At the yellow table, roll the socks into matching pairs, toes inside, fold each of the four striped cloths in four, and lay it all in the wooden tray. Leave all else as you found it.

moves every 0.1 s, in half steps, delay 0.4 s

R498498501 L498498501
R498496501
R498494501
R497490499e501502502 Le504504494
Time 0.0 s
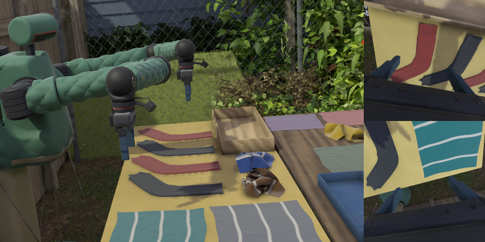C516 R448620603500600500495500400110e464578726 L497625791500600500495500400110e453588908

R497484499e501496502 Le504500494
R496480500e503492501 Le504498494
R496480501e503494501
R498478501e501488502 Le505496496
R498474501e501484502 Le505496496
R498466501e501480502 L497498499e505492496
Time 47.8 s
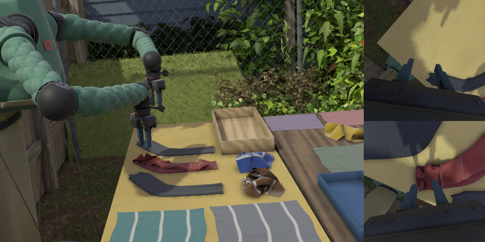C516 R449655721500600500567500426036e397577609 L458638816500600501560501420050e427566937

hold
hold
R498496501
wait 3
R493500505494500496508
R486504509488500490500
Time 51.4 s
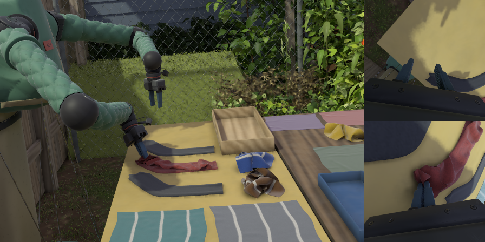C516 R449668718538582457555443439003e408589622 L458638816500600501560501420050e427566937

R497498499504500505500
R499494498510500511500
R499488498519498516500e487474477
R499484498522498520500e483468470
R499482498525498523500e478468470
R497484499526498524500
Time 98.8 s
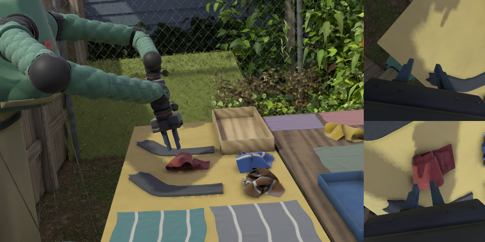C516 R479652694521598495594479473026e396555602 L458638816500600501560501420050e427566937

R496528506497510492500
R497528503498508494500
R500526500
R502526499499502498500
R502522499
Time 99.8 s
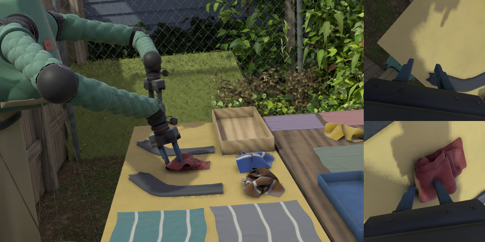C516 R478667697528595489588469463046e399563606 L458638816500600501560501420050e427566937

R498500501
hold
R500500500
R500500500
hold
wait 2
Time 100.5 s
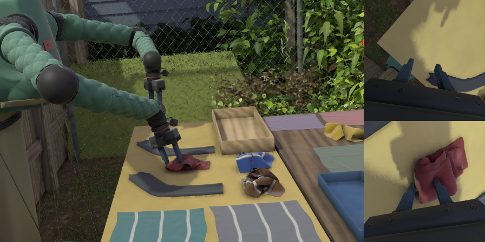C516 R478668696529595489588469463046e399564606 L458638816500600501560501420050e427566937

hold
R500500500497500497460
R502502499493500486460
R502500499491500482460
R498500501494500489490
R496502501497500497492
R498504501500500500494
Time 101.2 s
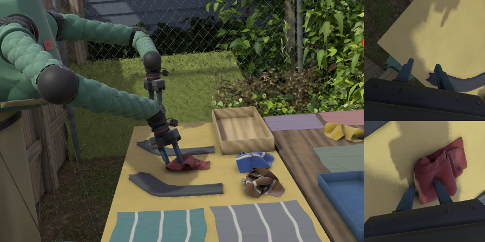C516 R479668696531594487587467463045e399564606 L458638816500600501560501420050e427566937

R498502501500500500490
R498500501500500500490
R496502501500500500495
R498500501500500500492
R498500501501500502493
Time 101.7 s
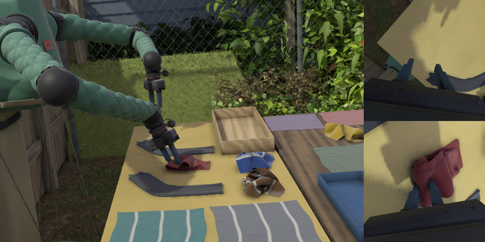C516 R479668696538591484584459465015e399565606 L458638816500600501560501420050e427566937

R498500501501500502495
R498500501500500500495
R496502501500500500495
hold
hold
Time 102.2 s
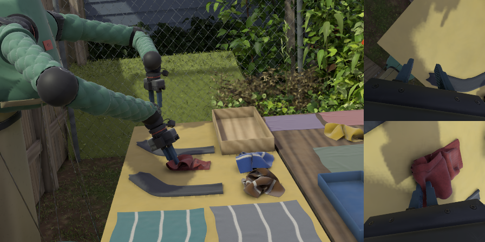C516 R479668696538591484584459465009e399565606 L458638816500600501560501420050e427566937

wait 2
R489496504503498508500
R477490508506496515500
R470484511508494523500
R467478510512494526500
R473472508512494527500
R481470507511492530500
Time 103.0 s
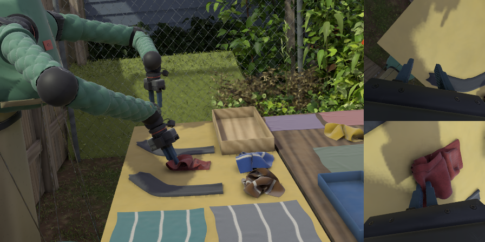C516 R479667696536592485585460465009e399565606 L458638816500600501560501420050e427566937

R493466505509490531500
R504458500509486531500
R509456501509486531500
R513456500507486531500e539478520
R515468499507486531500
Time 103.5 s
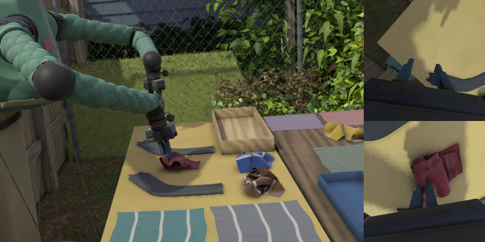C516 R472663698518598494592481467009e397560604 L458638816500600501560501420050e427566937

R519476499507486531500
R522486501505486532500
R525490499503484531500
R531494497504484533500
R533494498504484533500
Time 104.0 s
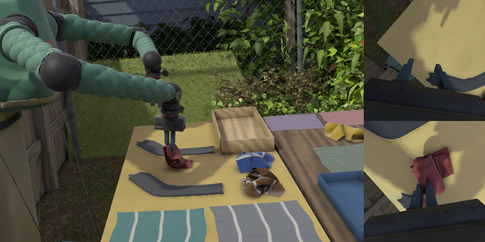C516 R475653698488599502597512479009e403555607 L458638816500600501560501420050e427566937

R535496498503486531500
R535496498501484532500
R533498496500484530500e565514566
R531500497499486526500e566514569
R531504497500486523500
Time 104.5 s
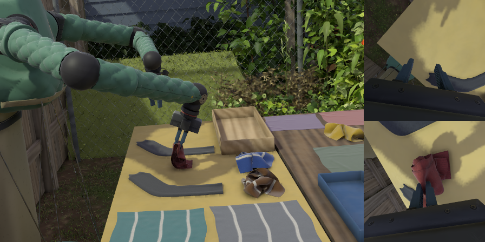C516 R482651697461592503592539492008e416557617 L458638816500600501560501420050e427566937

R532512499498486524500
R529520498498486522500
R529524498497486520500e562522586
R525524497498488518500e562506586
R523522500497490516500e558500587
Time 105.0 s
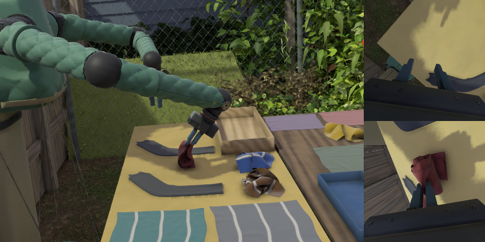C516 R491651697438579497579562503008e430560631 L458638816500600501560501420050e427566937

R523522498498492511500e552506583
R520524497498492507500e540520573
R514520497498494505500
R508516497500496504500
R502508499
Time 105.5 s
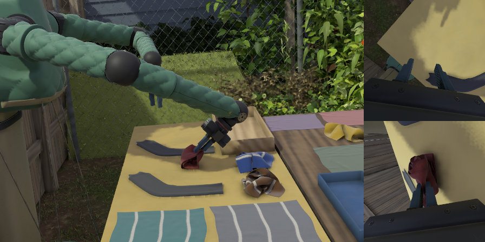C516 R500658696424564488563577511008e443562649 L458638816500600501560501420050e427566937

hold
hold
hold
hold
hold
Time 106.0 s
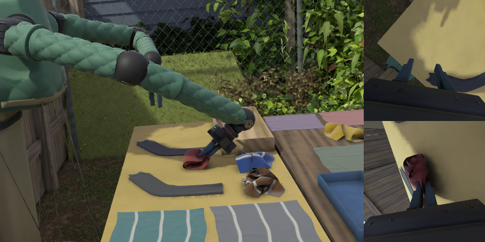C516 R504663696421560484558580513008e448564658 L458638816500600501560501420050e427566937

R497498497
hold
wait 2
R504490499500500500520
R509482501
R520476503500500496500
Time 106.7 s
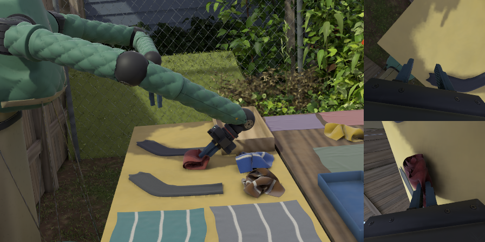C516 R504663696422560484558580513008e447564658 L458638816500600501560501420050e427566937

R527476505501500491500
R525474504501500487500
R514474503502502482500
R504472499504504475500e490472474
R499468498506504470500e480464458
R497470497507506467500e476468453
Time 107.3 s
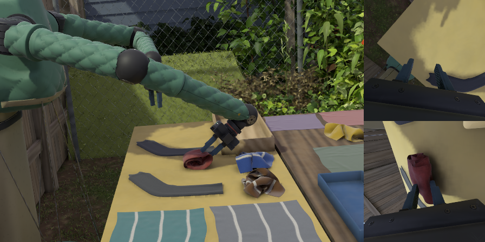C516 R508659697423562484561578513028e448562659 L458638816500600501560501420050e427566937

R497470499506506466500
R497472499505506466500
R496476501505506466500
R494486500505508466500
R493490498505508466500
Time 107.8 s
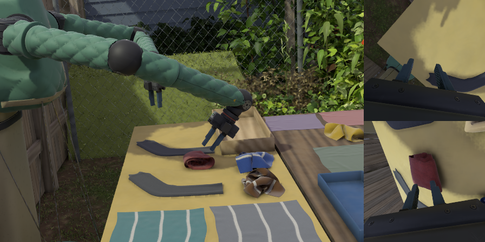C516 R510653697437576488575565514028e443552647 L458638816500600501560501420050e427566937

R489496500503508467500
R483498500503510467500e465492462
R475498501501510468500e462492461
R468498499501510468500e463494463
R462500501501508468500
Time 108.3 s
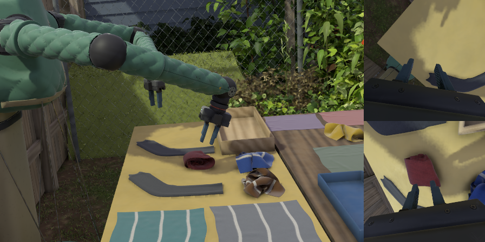C516 R509648697465594495593535510028e433546631 L458638816500600501560501420050e427566937

R458498503503508467500
R454502502503510467500
R451504501501510468500
R458504503501508474500
R472502504500504483500
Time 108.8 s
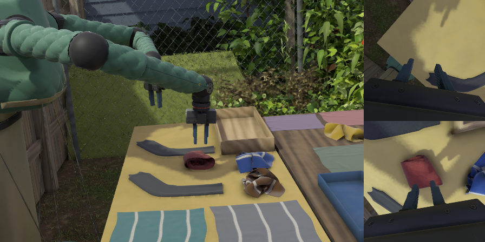C516 R504649697491600498600509503028e420543618 L458638816500600501560501420050e427566937

R486500503501502491500
hold
R498496501500500500500
R496496501
R498496501498500501518
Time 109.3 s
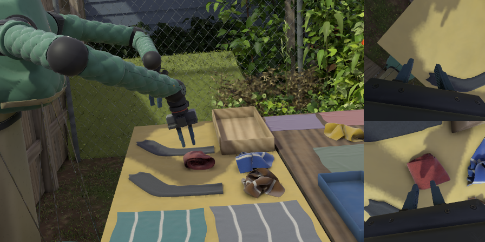C516 R493650697519598499598481496028e408544609 L458638816500600501560501420050e427566937

R509498501500496506500
R522498502499492513500e540492528
R535502502497486520500
R541504502496482525500
R539510501497482527500
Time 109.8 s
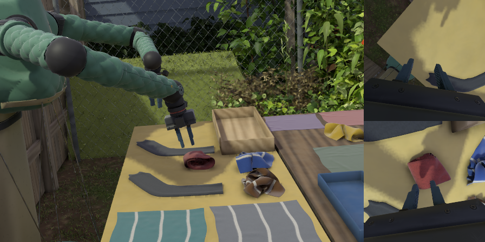C516 R492650697520598499598480495028e407544608 L458638816500600501560501420050e427566937

R536510499498482529500
R530514500496480529500
R526516501495480527500
R518518502497482527500
R511520500496482525500e554520559
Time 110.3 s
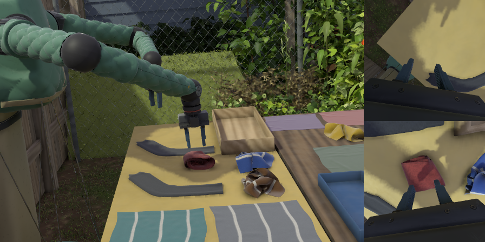C516 R500651697504600499600496506046e418543617 L458638816499600501560501420050e427566937

R504522500497486520500
R503524501499490513500
R497532499
R497536499
R497530499
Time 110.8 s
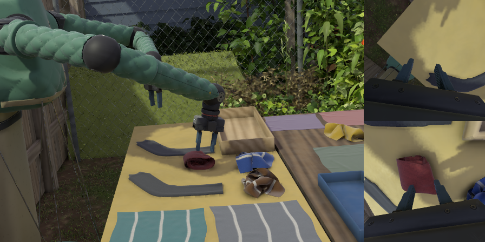C516 R507656697479598494595522523046e431547629 L458638816500600501560501420050e427566937

R497522499
R498510501
R498502501
hold
hold
